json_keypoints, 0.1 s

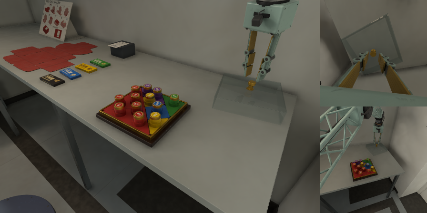R 938 -638 950, 13 -5 -99, 34 94 0, 42. Base. Camera 203 -745 1236, 65 50 -57, 61 -79 1
{"arm": {"points": [923.5, -632.5, 1069.3, 927.9, -667.4, 950.4, 949.0, -609.2, 950.3]}, "base": [0.0, 0.0, 0.000]}

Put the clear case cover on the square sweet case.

{"arm": {"points": [922.4, -631.6, 1068.6, 928.0, -667.4, 950.1, 949.1, -609.3, 949.7]}, "base": [0.2, 0.0, 0.000]}
